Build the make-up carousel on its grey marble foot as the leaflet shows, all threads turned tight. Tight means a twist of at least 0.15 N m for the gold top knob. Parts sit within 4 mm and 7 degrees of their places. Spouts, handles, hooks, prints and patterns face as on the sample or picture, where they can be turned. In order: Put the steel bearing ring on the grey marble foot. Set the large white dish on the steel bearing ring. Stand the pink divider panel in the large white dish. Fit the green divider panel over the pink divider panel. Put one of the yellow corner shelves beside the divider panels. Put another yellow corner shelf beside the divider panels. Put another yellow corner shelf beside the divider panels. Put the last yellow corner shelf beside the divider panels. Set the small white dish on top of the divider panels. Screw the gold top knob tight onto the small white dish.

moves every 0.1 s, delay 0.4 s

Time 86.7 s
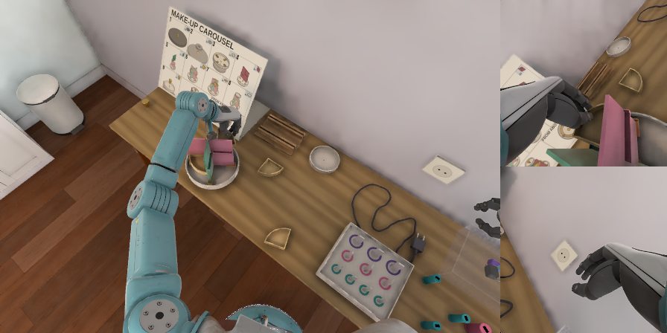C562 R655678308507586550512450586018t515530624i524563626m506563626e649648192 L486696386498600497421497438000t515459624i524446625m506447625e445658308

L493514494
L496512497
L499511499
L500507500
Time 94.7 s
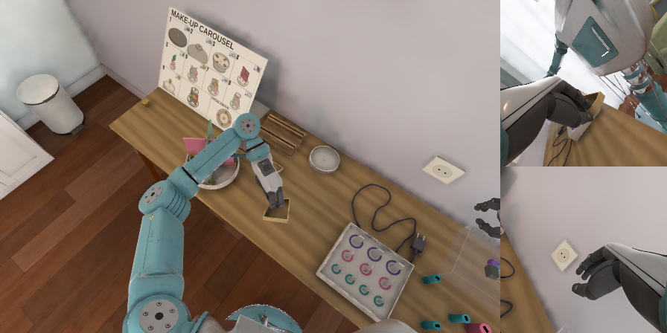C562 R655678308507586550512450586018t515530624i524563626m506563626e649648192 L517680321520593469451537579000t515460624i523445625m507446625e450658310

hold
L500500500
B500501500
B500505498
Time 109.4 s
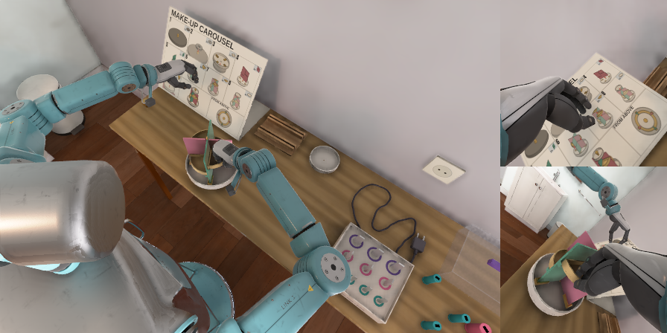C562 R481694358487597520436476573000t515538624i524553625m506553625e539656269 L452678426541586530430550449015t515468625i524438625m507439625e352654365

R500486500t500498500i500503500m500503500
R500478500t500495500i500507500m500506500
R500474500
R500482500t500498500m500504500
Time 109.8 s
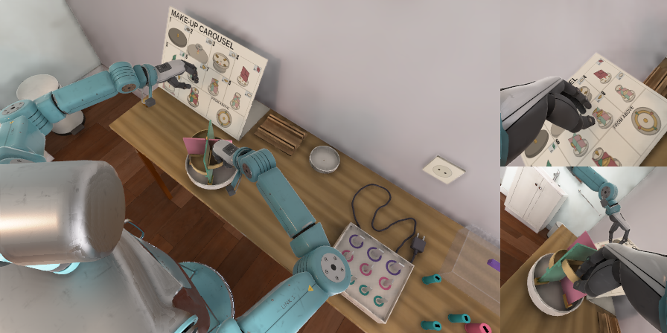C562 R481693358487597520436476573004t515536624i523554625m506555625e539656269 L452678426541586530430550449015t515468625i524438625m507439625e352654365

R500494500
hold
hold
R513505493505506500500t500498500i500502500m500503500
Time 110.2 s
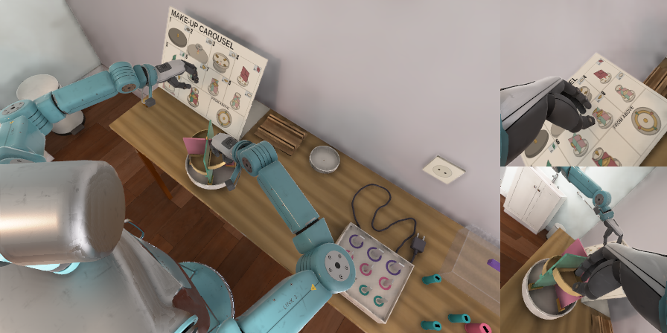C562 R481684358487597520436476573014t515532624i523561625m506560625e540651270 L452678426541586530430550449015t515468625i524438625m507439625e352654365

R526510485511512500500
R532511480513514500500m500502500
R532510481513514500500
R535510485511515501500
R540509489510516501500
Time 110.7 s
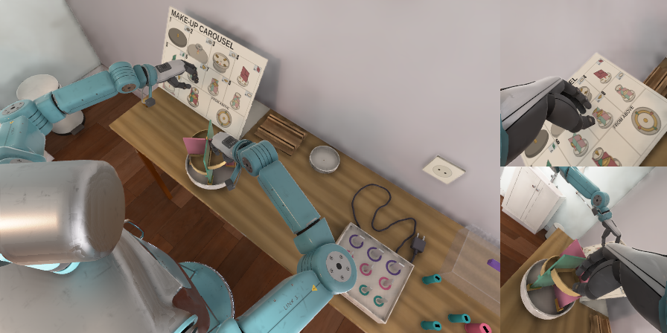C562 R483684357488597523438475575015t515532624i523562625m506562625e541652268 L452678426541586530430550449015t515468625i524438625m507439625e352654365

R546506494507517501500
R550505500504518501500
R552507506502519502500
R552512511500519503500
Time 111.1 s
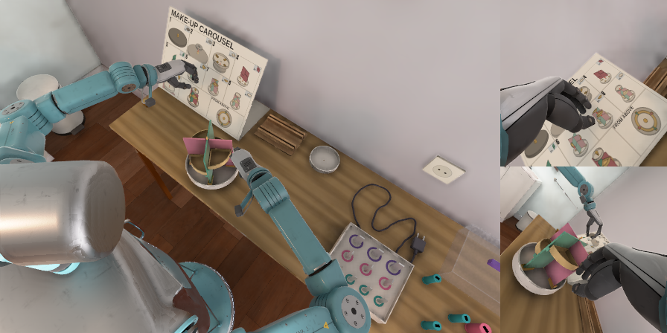C562 R500689350495590544458458581018t515530624i523563625m506564625e547663244 L452678426541586530430550449015t515468625i524438625m507439625e352654365

R551517514499519503500e494508505
R549520516498519503500
R546523518498518504500
R545526519498518505500
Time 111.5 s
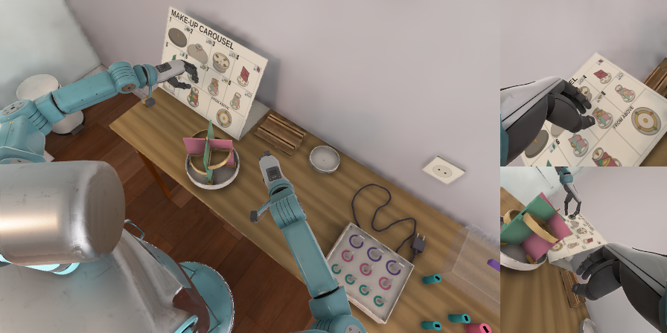C562 R521692350505587549482453586018t515530624i523563625m506564625e545667237 L452678426541586530430550449015t515468625i524438625m507439625e352654365

R544528520498518505500
R544528520497518504500
R544527521497518504500
R541525520498516504500
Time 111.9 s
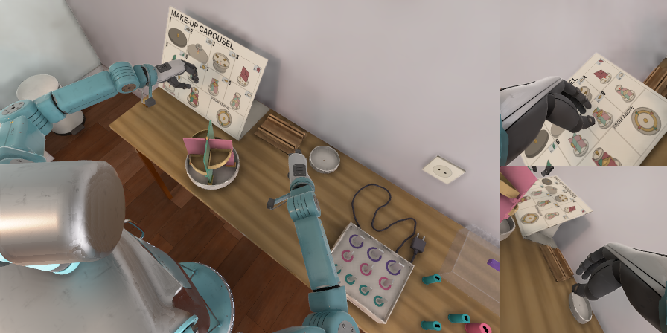C562 R540699356512589545505455589018t515530624i523563625m506564625e543670241 L452678426541586530430550449015t515468625i524438625m507439625e352654365

R525516512499510503500
R508505505
hold
hold
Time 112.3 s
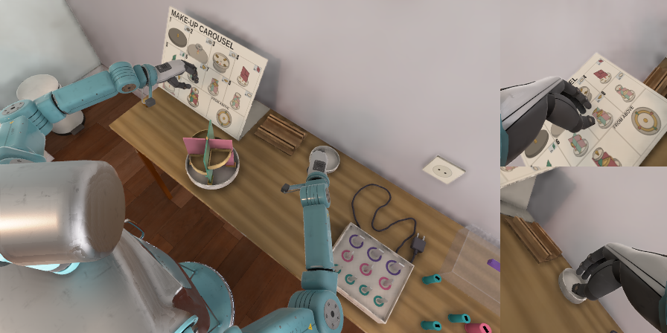C562 R562713365516592537534460585018t515530624i523563625m506564625e535673257 L452678426541586530430550449015t515468625i524438625m507439625e352654365

R500512501500501499500
R500524501
R500527501
R501521500t500503500i500498500m500498500
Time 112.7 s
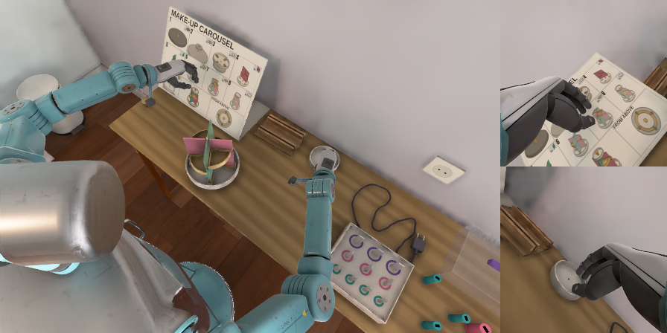C562 R566715367517592535540461583018t515530624i523563625m506564625e534672259 L452678426541586530430550449015t515468625i524438625m507439625e352654365

R500512500t500505500i500496500m500495500
R500504500t500505500i500496500
R500501500500501500500t500504500i500495500m500495500
Rt500504500i500495500m500495500
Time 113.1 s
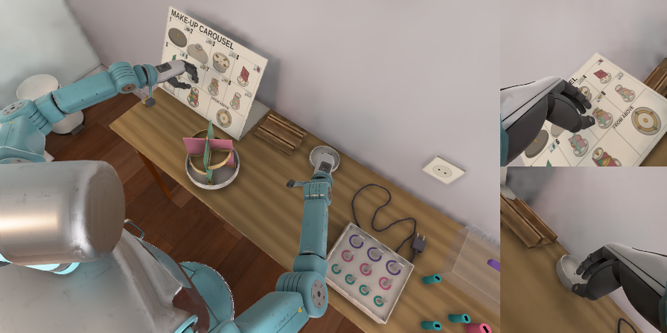C562 R566723367518592535540461583018t515530624i523563625m506564625e531674261 L452678426541586530430550449015t515468625i524438625m507439625e352654365

Rt500504500i500495500m500495500
Rt500504500i500495500m500495500
Rt500504500i500495500m500495500
R500498500500499500500t500503499i500499499m500499499
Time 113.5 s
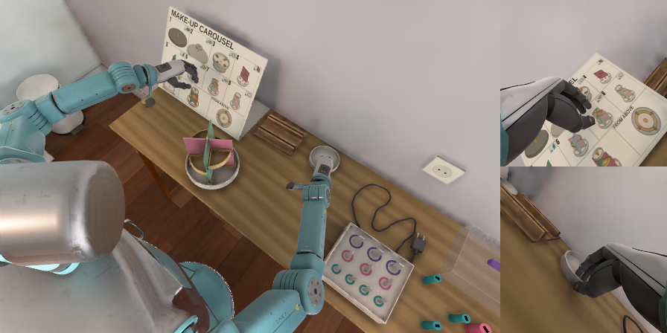C562 R566726367518592535541461582007t515536624i524558625m506558625e529675262 L452678426541586530430550449015t515468625i524438625m507439625e352654365

R500489500t501507497i499498498m500498497
R500480500t501511496i499497498m500496497
R500484500
R500493500t501509497i499495499
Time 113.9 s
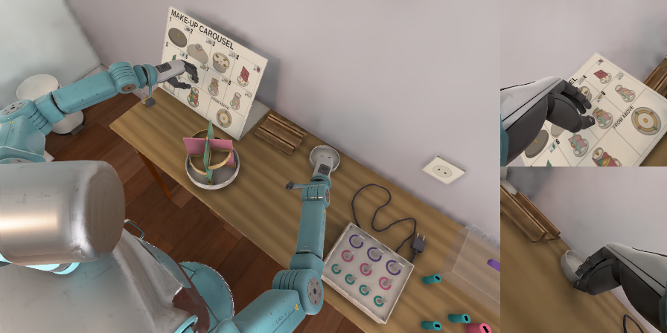C562 R566726367518592535541461582001t515538625i524553626m506554626e530675262 L452678426541586530430550449015t515468625i524438625m507439625e352654365

Rt501508497i499495498
Rm499494497
hold
hold
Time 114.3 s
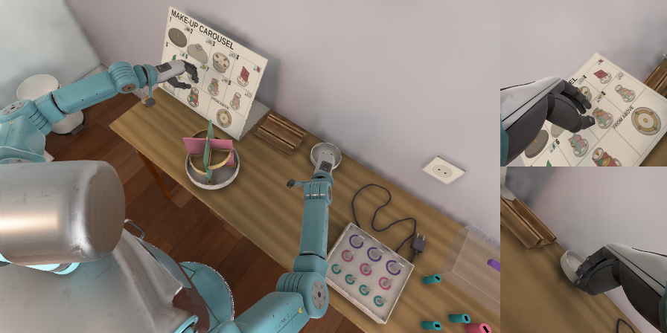C562 R566720367518592535540461583000t515540624i524554625m507555625e532674261 L452678426541586530430550449015t515468625i524438625m507439625e352654365

hold
R501500500
hold
hold
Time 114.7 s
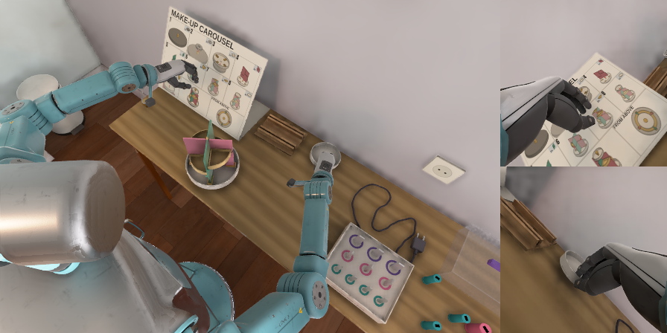C562 R566720367517592535540461583000t515539624i524553625m506554625e532674261 L452678426541586530430550449015t515468625i524438625m507439625e352654365

hold
R488482495500496500500e511497486 L499489493499507501500
R475464490501492500500e519495475 L499477486499514502500
R469457487501491500500 L498471482499516503500
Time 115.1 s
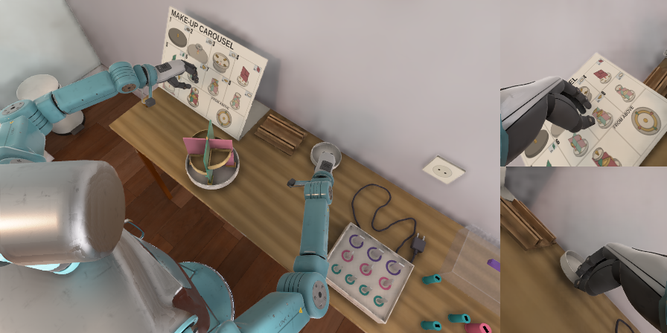C562 R567720367517592535540461583000t515539624i524553625m506554625e532674261 L452678426541586530430550449015t515468625i524438625m507439625e352654365

R468458487500490500500 L499473482499516503500
R469458488500490500500 L499474483499517502500
R469457488500490500500 L500473483499517502500
R469457488500490500500 L500473482499517502500
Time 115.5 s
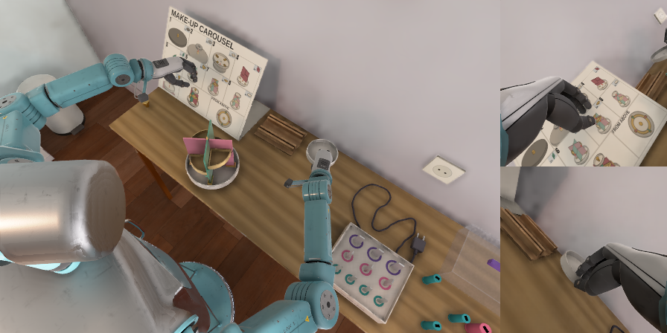C562 R558708364515592537533460585000t515539624i524553625m506554625e537672253 L452670420542588522422548460015t515468625i524438625m507439625e350646366

R469457488501490500500 L500473482499517502500
R470457488501490500500 L500473483499517502500
R469458488500490500500 L499474484499515502500
R467459489500490501500e510481501 L500484490499510502500
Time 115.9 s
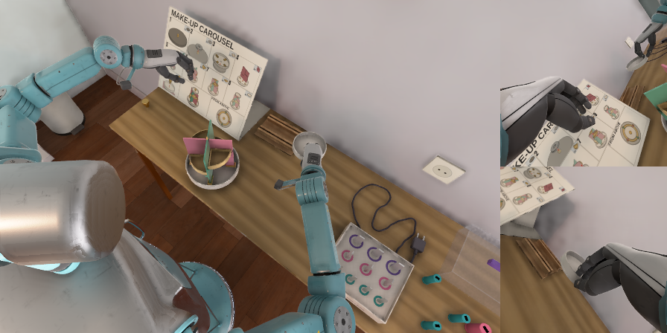C562 R545690359510592539520460589000t515539624i524553625m506554625e543668247 L451659413543589511413545480015t515468625i524438625m507439625e350643368

R464462489500490501500 L500495497
R460467489500489500500
R456473490501489500500
R452483492501489500500
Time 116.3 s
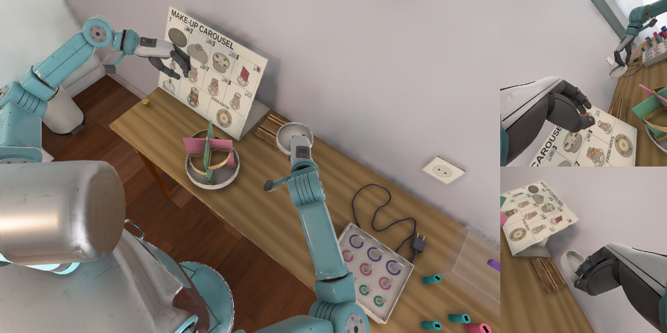C562 R531672354504591541507459591000t515539624i524553625m506554625e547661246 L451649406542591501409542498015t515468625i524438625m507439625e355642370

R450492495500490500500
R449500499500490500500
R449506504501490501500
R451513510501490501500
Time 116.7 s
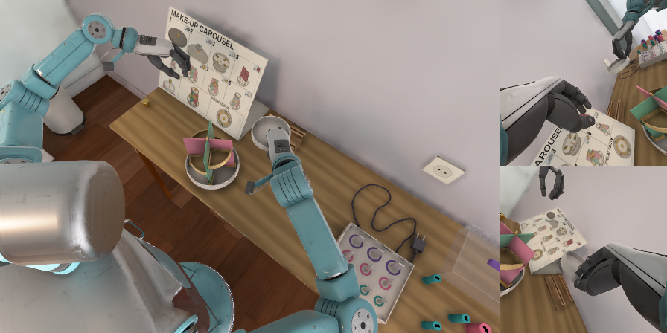C562 R513661350498591542493458590000t515539624i524553625m506554625e548657250 L451649406542591501409542499015t515468625i524438625m507439625e355642371

R453518515501490500500
R455520519500490500500
R459520520500491501500e480508523
R475513513501494501500
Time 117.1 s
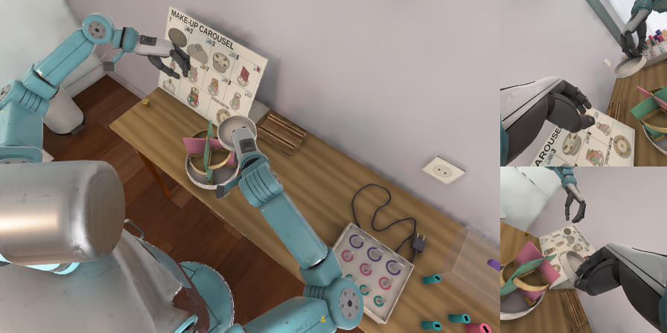C562 R491663351492591542480458588000t515539624i524553625m506554625e542661259 L451649406542591501409542499015t515468625i524438625m507439625e355642371

R491504504501498500500t501509497i499497499
hold
hold
R502505499500499501500
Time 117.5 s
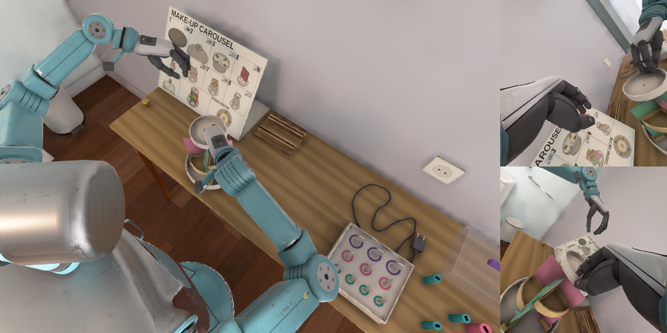C562 R474671359486590541469457585000t515539624i524553625m506554625e534665268 L451649406542591501409542499015t515468625i524438625m507439625e355642371

R503510497501498501500
R502510497
R500508499
R500507500
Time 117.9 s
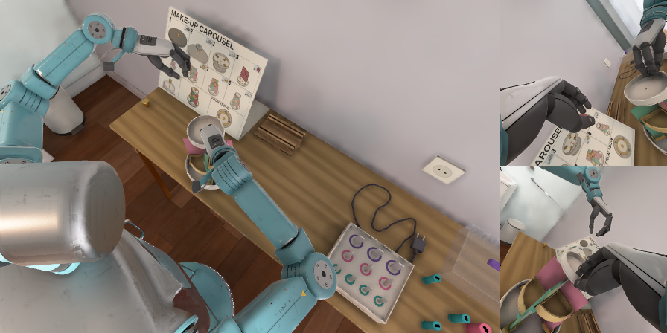C562 R474672358486590541469457585000t515539624i523554625m506554625e534665268 L451649406542591501409542499015t515468625i524438625m507439625e355642371

R500508500
R500507500
R500507500
hold
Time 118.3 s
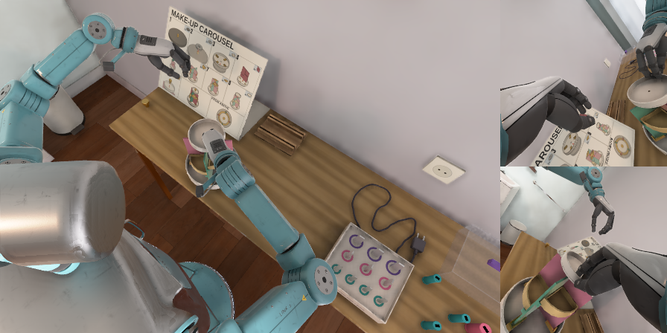C562 R475676358485590541468456584000t515539624i523554625m506554625e534667265 L451649406542591501409542499015t515468625i524438625m507439625e355642371

hold
hold
Rt500504499i500498500m500498499
Rt500501500i500499500m500499500
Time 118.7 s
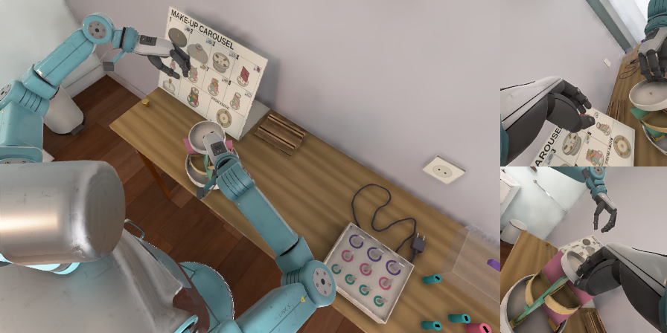C562 R475678358485590541468456584000t515539624i523554625m506554625e534669264 L451649406542591501409542499015t515468625i524438625m507439625e355642371

Rt500499500i500501500m500501500
Rt500498500i500502500m500502500
R500494500t500498500i500503500m500502500
R500486500t500497500i500503500m500503500
R500477500t500494500i500506500m500506500
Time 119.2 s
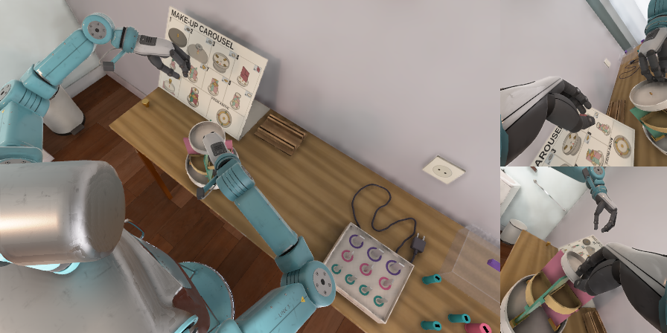C562 R475678358485590541468456584001t515538624i524554626m507555625e534669264 L451649406542591501409542499015t515468625i524438625m507439625e355642371

R500474501i500506500m500506500
R500483500
R500494500t500498500
R500499500
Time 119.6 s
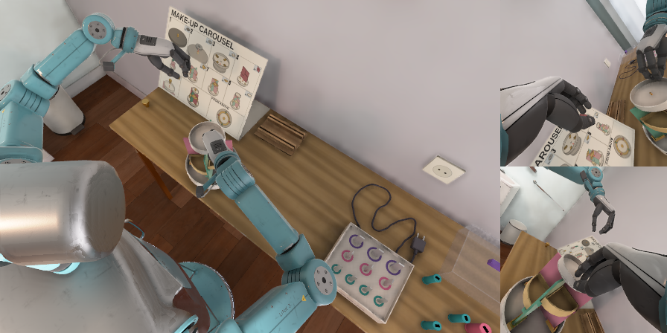C562 R475673358485590541468456584009t515535624i524558625m507559625e535666266 L451649406542591501409542499015t515468625i524438625m507439625e355642371

hold
R503500499500501500500 L498501501500499500500t500502500i500497500m500497500
R522502492500504500500 L492506505501492499500t500508500i500492500m500492500
R542504484500508500500 L485513509501485499500t500513500i500487500m500486500
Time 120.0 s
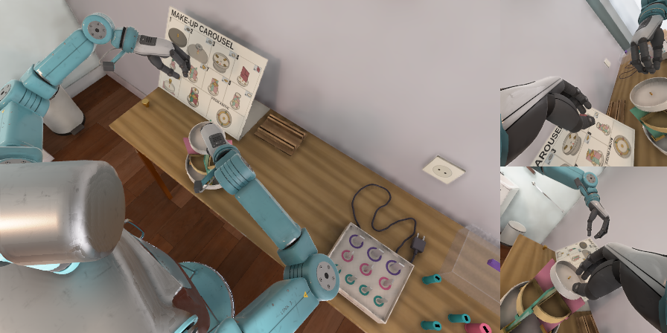C562 R475668358485590541468456584017t515531624i524563625m507563625e535664268 L451649406542591501409542499015t515468625i524438625m507439625e355642371

R552505479501510500500 L481516511501481499500t500512500i500489500
R552505479501511500500 L481516512501480499500
R552505481501511500500e518496458 L481516512502481499500
R553505481501511500500 L481516512502481500500t500501500
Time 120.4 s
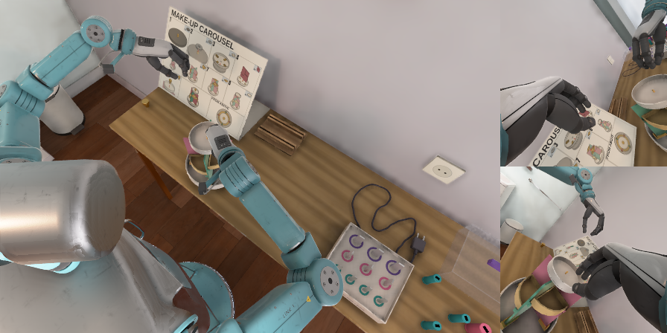C562 R484669355488590542473456586017t515531624i524563625m507563625e539664261 L448652408542591506410542489029t515475625i524431625m507431625e349641368

R553505480501510500500 L481516512501481500500
R552505480500510500500 L481517511501481499500
R552505481500511500500 L481516511501481499500
R552505481501511500500 L482516512501481499500
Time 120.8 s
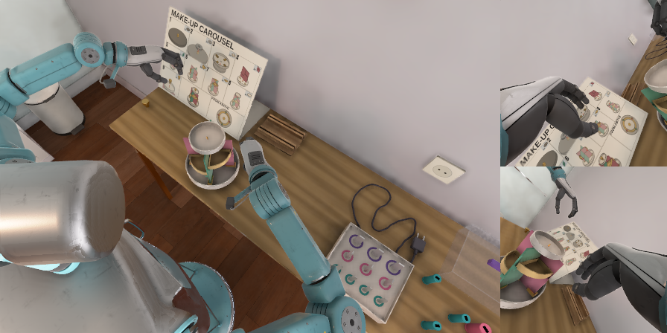C562 R507671346494589546487454588017t515531624i524563625m507563625e547663243 L440659414539590520417544465043t515482625i524425625m507424625e339633361

R553505480501511500500 L482516513501481499500
R553505480501510500500 L482517513501481499500
R552505480501510500500 L482516512500480499500
R552505480501511500500 L483516512500480499500
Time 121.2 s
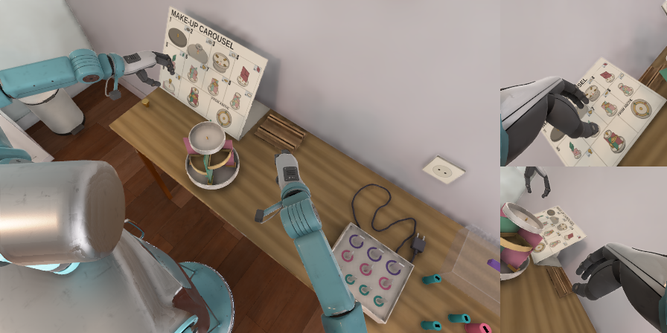C562 R526673339500589546499454589017t515531624i524563625m507563625e550661230 L432665419534589530429545446043t515482625i524425625m507424625e335628358

R552505481501511500500 L483517513499481499500
R552505481501511500500 L484518512498481500500
R552505481501511500500 L484518512497481500500
R552505481501511500500e501487487 L485519512496481500500
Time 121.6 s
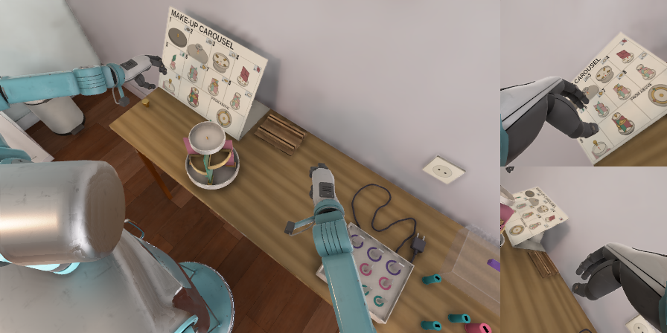C562 R549675330507588547513452587017t515531624i524563625m507563625e551656216 L424672424526589539447546429043t515482625i524425625m507424625e334627357

R552505480501510499500e501488490 L485519512495481499500
R549504482500510499500 L485519511495482499500
R531503488 L485519511494482499500
R511501496500502500500 L486520511493482499500
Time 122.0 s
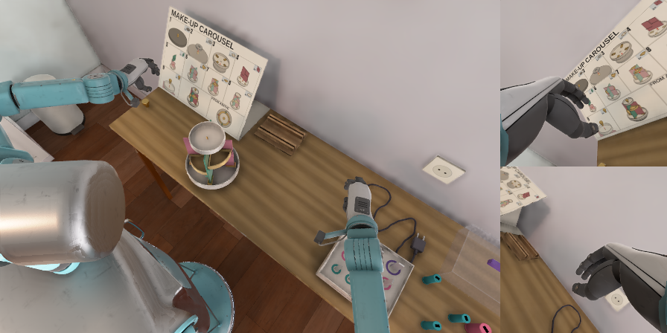C562 R575677320515587547528451582017t515531624i524563625m507563625e550650206 L416681430514590541472543414043t515482625i524425625m507424625e337634359

L487520511492483499500e514515507
L488520510491483499500
L488519510491483499500
L488520510491483498500
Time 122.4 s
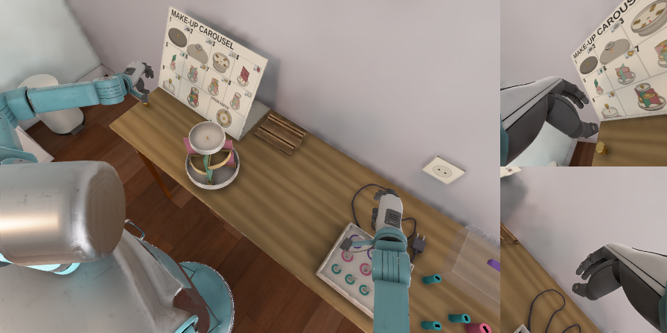C562 R588678315520587546535450579017t515531624i524563625m507563625e551648205 L410688434506593536494537407043t515482625i524425625m507424625e340640361

L488519511491484498500
L488520510491484498500
L488520510491484498500
L488520510490484499500
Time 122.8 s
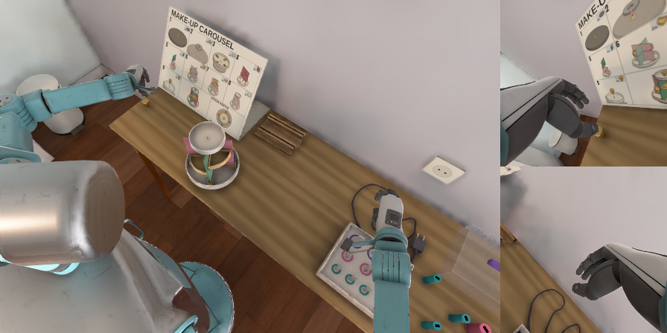C562 R588678315520587546535450579017t515531624i524563625m507563625e551648205 L404698439500597523522522405043t515482625i524425625m507424625e348649364

L487520510490484499500
L488519509492485498500
L493511506495490499500
L498504502
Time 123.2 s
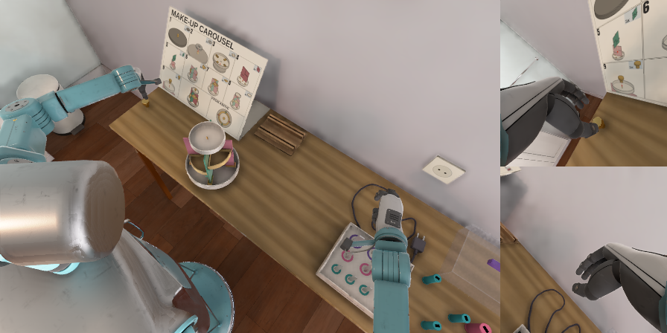C562 R588678315520587546535450579017t515531624i524563625m507563625e551648205 L399707442499600508545508411043t515482625i524425625m507424625e356654367

hold
hold
L499512500
L499523499501500500500
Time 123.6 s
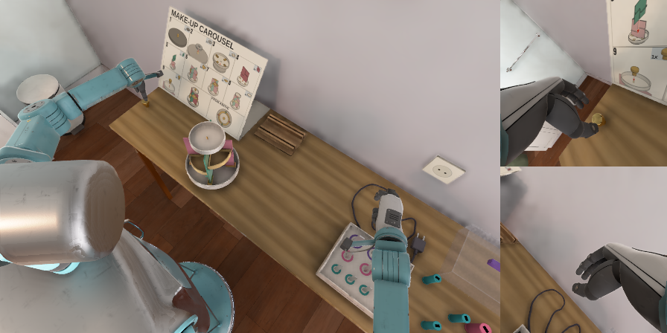C562 R588678315520587546535450579017t515531624i524563625m507563625e551648205 L396712445500600499558499418043t515482625i524425625m507424625e362657369

L500527499
L500522500t500496500i500502500m500502500
L500513500t500494500i500504500m500504500
L500504501500501500500i500504500m500504500
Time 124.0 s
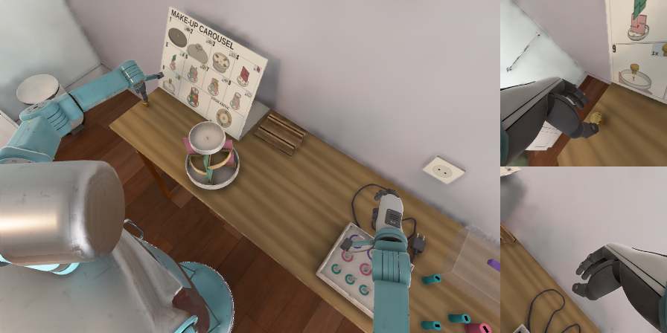C562 R588678315520587546535450579017t515531624i524563625m507563625e551648205 L396717444500600500558500418043t515482625i524425625m507424625e363659368

L500500500t500495500i500504500m500504500
Lt500495500i500504500m500504500
Li500504500m500504500
L500500500500501500500t500495500i500504500m500504500
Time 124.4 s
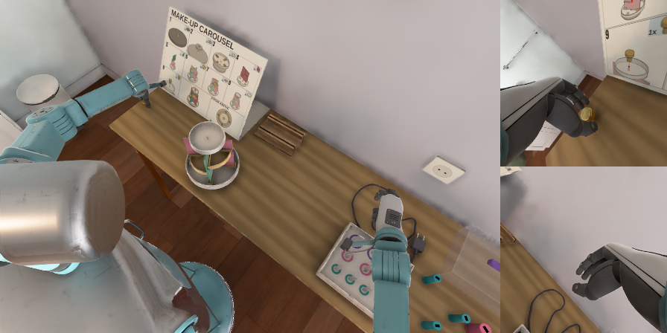C562 R588678315520587546535450579017t515531624i524563625m507563625e551648205 L395723445500600500557500418035t515477625i524428625m507427625e364661367

Lt500495500i500504500m500504500
Lt500495499i500504500m500504500
Lt500501499i500504500m500499500
L499498500500498500500t500496499i500501500m500501500
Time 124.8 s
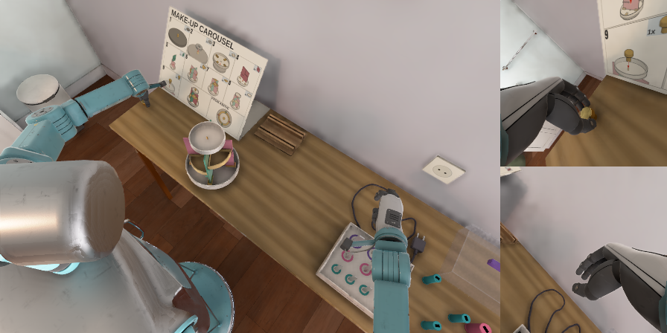C562 R588678315520587546535450579017t515531624i524563625m507563625e551648205 L396723444500600500556500417025t515473625i524432625m507432625e364661367

L499488500t501490498i499502499m500503499
L500479500t501486497i499503499m499505498e494490504
L500483500t501491498
Li499505499
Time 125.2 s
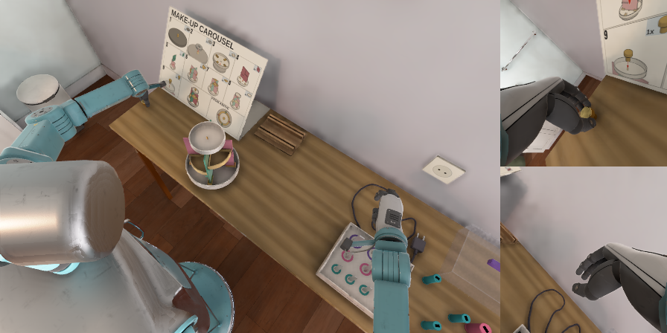C562 R588678315520587546535450579017t515531624i524563625m507563625e551648205 L395723444500600500557500418023t515472624i524435626m507433625e364661367

Lt500492498
Lt500491498
R500499500 L501499500
R500494500e498499500 L501494501e503501497
